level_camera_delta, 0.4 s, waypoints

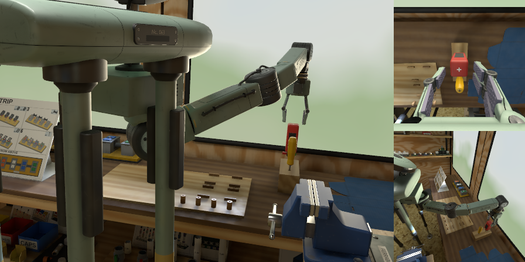R 380 280 1387, 0 100 0, 97 0 -24, 60. Base. Camera 529, 1 24 97, 100 -4 0

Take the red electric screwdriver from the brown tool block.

R500554500500500500500 B500500500
